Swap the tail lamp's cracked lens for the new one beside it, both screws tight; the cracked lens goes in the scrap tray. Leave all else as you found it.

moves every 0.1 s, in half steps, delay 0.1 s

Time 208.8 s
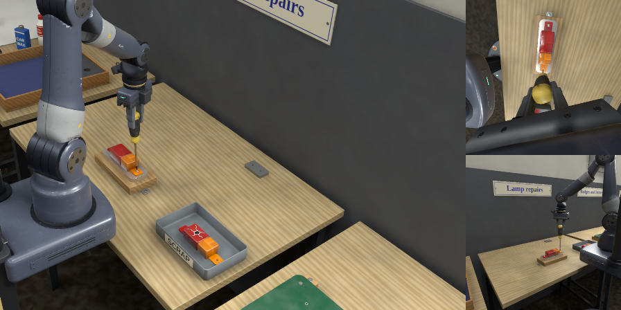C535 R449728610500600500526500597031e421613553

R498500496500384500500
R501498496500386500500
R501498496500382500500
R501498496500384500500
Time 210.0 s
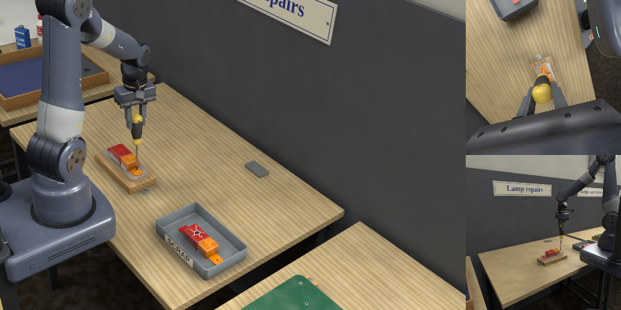C535 R449728609500600500440499420031e421613552

R503500500501394498500
R503498500500434500500
R501498498500474500500
hold
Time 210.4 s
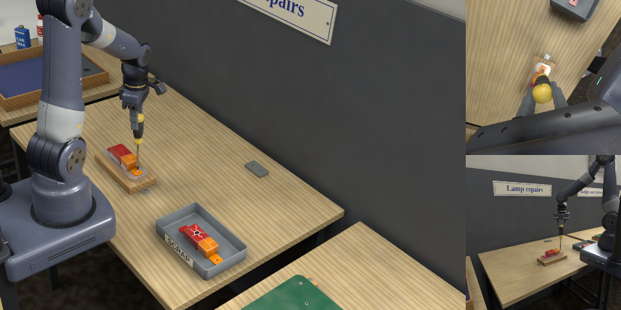C535 R450728609500600500486500401031e421613552

hold
R500508500
R500516500500508500500
R498512499500550500500
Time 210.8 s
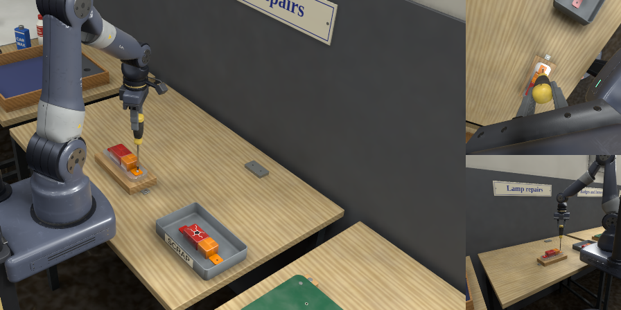C535 R450729609500600500486500401031e422614554

R498504496500594500500
R498504496500612500500
R498504499499616502500
R498504499499618502500
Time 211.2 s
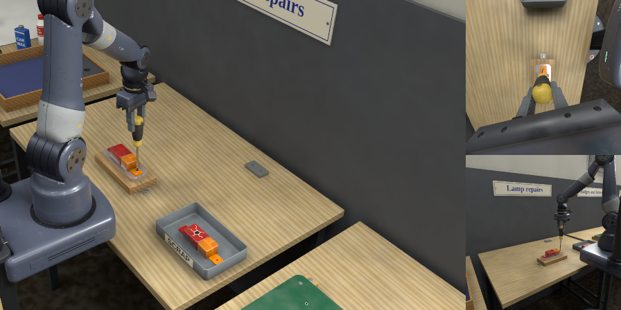C535 R449730609500600500428500431031e421614554

R497504498500618500500
R497504498500616500500
R498504499499616502500
R499504502499616502500
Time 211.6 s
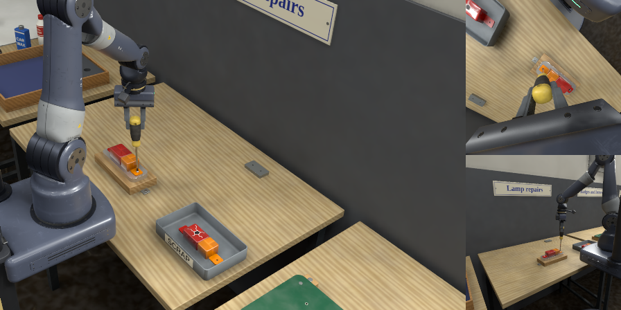C535 R449730609500600500401500512031e421614554

R499504502499616502500
R500504500500618500500
R500504500500618500500
R500504500500618500500
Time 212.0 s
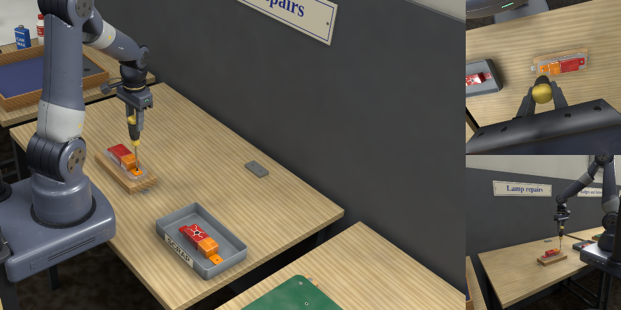C535 R448730610500600500455500589031e421614554

R502504501499618502500
R503504500500618503500
R503504500502616501500
R501504498500618500500
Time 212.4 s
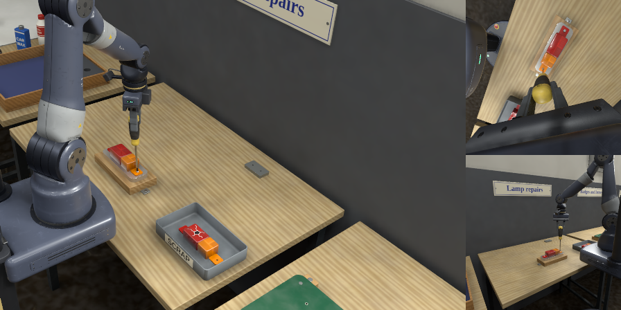C535 R449730610500600500531500595031e422614554

R503504500499616502500
R503504500499618502500
R502504497500618500500
R502504497500620500500
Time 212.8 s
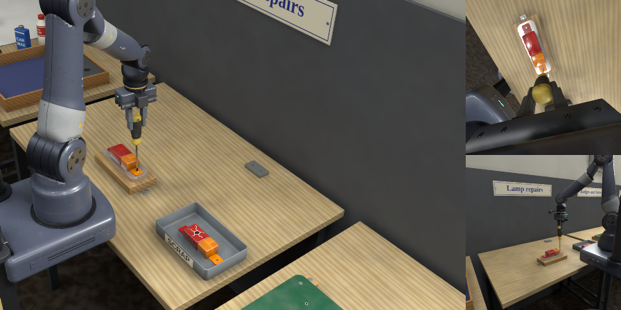C535 R449730610500600499593500537031e422614555

R502502497502610501500
R502494497500568500500
R500486497500518500500
R498488499500456500500
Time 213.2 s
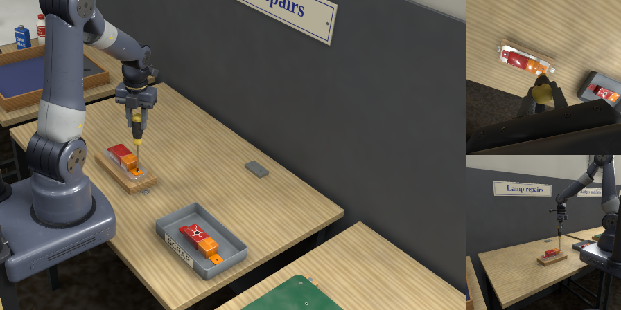C535 R450729610500600500597500477031e421614554

R498494499500408500500
R497498500500388500500
R497498500502386501500
R498498499502384501500
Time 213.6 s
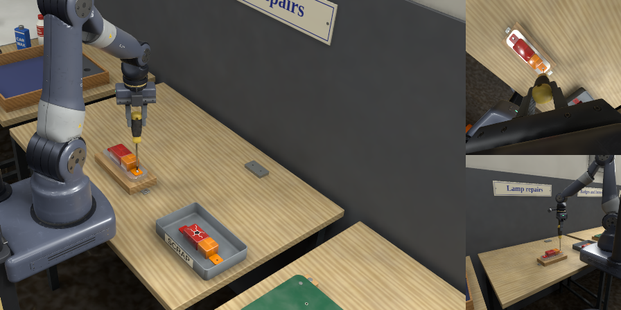C535 R449728610500600500591500542031e421614553

R500498497500384500500
R498500496500384500500
R497500498500384500500
R498500496501384498500
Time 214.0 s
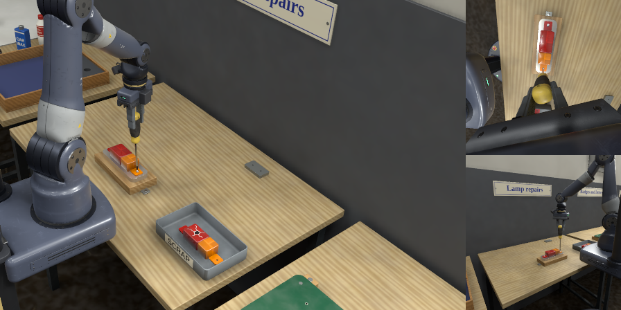C535 R449728610500600500515501599031e421614553

R498498496501384498500
R499498494500384500500
R501500496500382500500
R501500496500386500500
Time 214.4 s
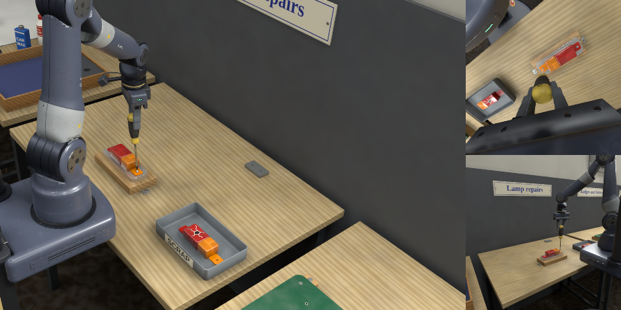C535 R448728610500600500433500574031e421613553

R501498496500384500500
R502498497500384500500
R502498497500384500500
R502500497500386500500
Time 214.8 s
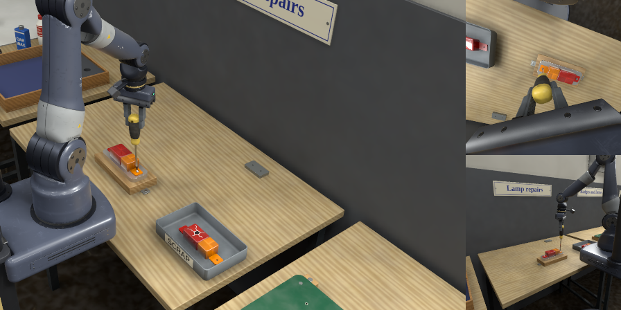C535 R449728609500600500400500496031e421613552

R505500496501386498500
R504498498501384498500
R504498498500384500500
R503498500500384500500
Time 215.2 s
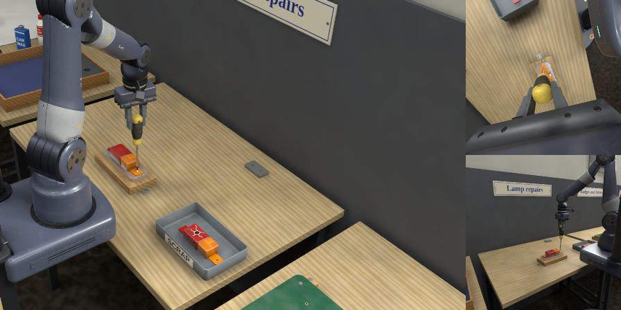C535 R449728609500600500431500428031e421613553

R503500500501394498500
R501500498501434498500
R501498498500474500500
R500498500
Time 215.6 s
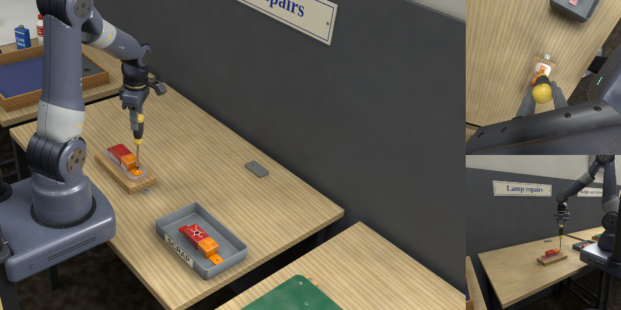C535 R450728609500600500486500401031e421613553

hold
hold
hold
R501508496
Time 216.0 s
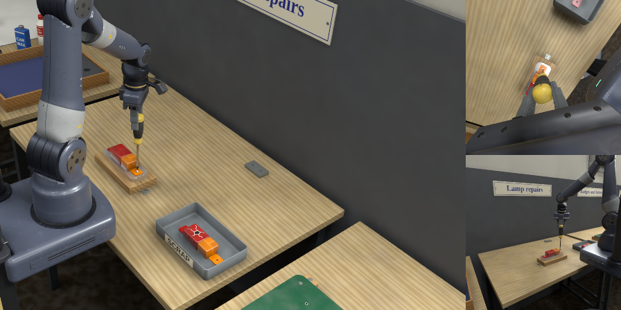C535 R450728609500600500487500401031e421613553

R501516496500508500500
R500512497500544500500
R500504497500584500500
R498502496500602500500
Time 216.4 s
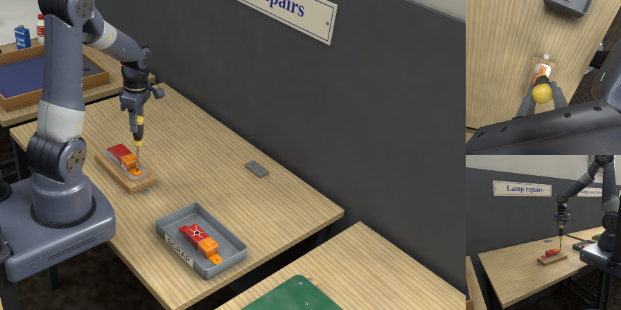C535 R450730609500600500456500410031e422614554

R497502498500608500500
R497502498500608500500
R498502499499606502500
R498502499499606502500
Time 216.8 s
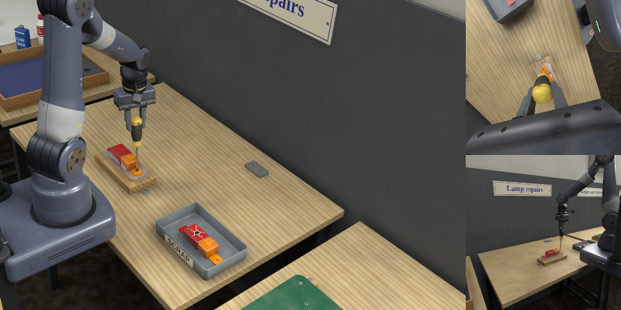C535 R449730609500600500405500469031e421614553

R498502499500608500500
R497502500500606500500
R499502502499606502500
R499502502499608502500
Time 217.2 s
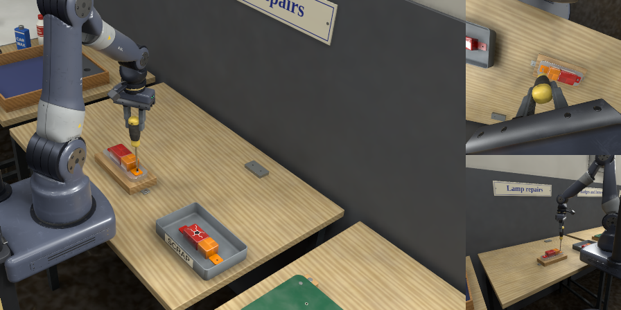C535 R448730609500600500417500556031e421614554

R500502500500608500500
R500502500500606500500
R500502500500600500500
R500502500499562502500
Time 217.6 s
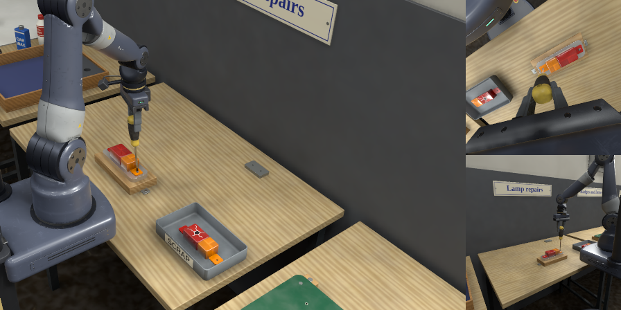C535 R448730610501600500470500595031e421614554

hold
R500502497500504500500
R500502497500502500500
hold
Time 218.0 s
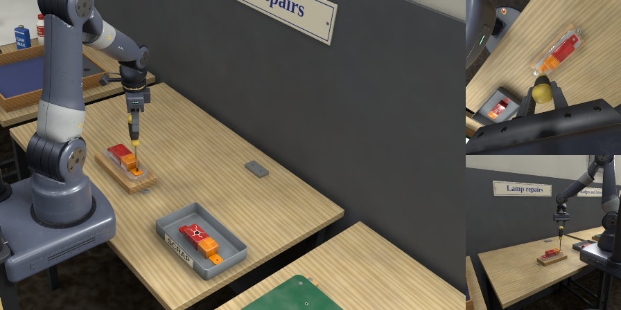C535 R448730610501600500480500598031e421614554

hold
R500502500499544502500
R502502501499588502500
R503502500499602502500
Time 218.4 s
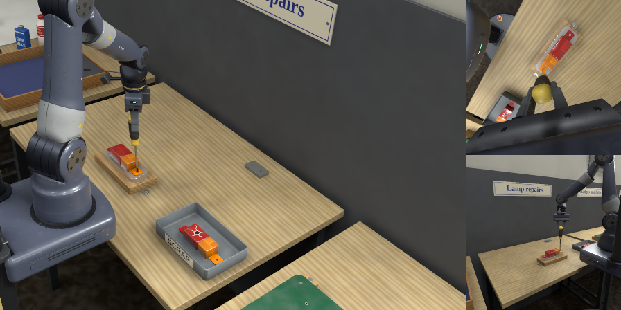C535 R449730610500600500511500599031e421614555

R501502498502598501500
R501502498500562500500
R500502500500526500500
hold
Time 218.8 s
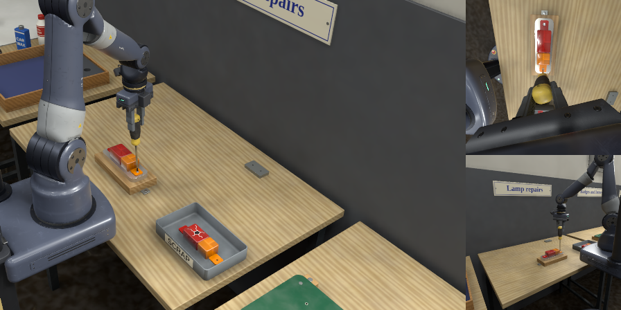C535 R449730610500600500555500584031e422614555

hold
R501502498502550501500
R501502498502590501500
R501502498502566501500
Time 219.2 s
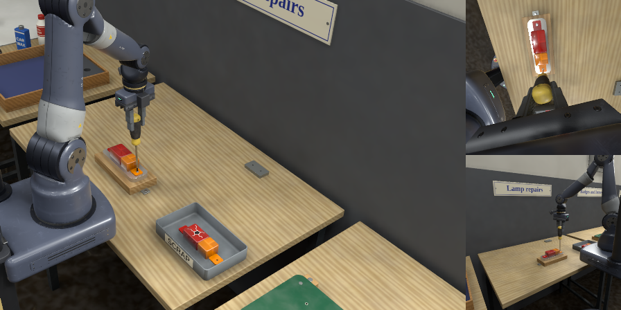C535 R449730610500600500578500563031e422614555

R501502498500528500500
hold
hold
R501484498502504501507
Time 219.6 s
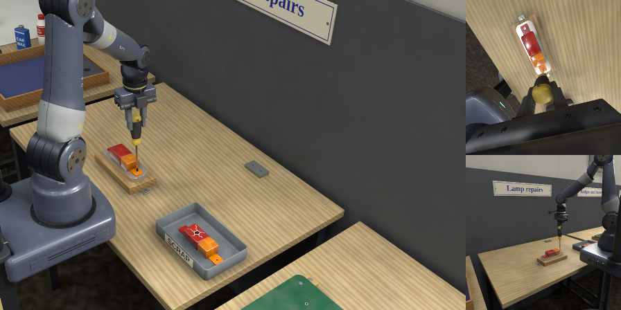C535 R449730610500600500584500554031e422614555

R497462500
R480426512505502504500
R456410524505496506500
R427444545509490512500
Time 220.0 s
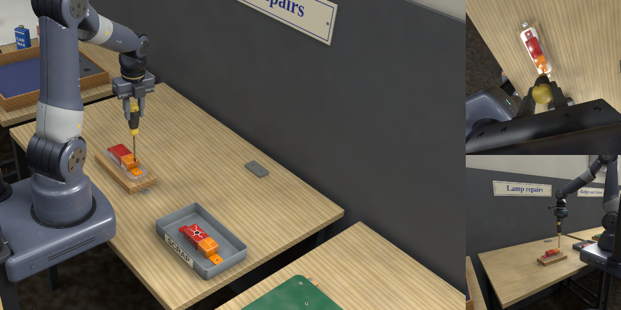C535 R443716615497600503583501555032e418612547

R405480560513488515500
R393504569515488517500
R392520568516488518500
R392528568516488518500
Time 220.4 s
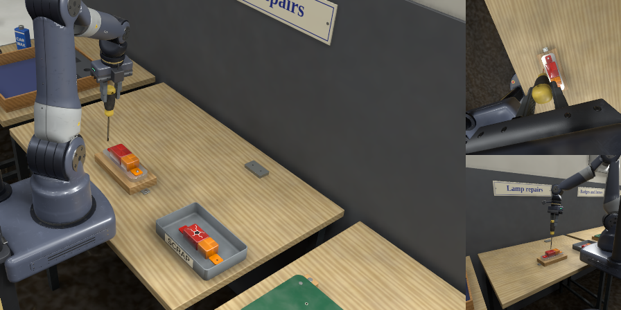C535 R423717628486598512579504562032e416613552

R394532567518488516500
R394534567518488516500
R396534566518490516500
R396534566519490515500
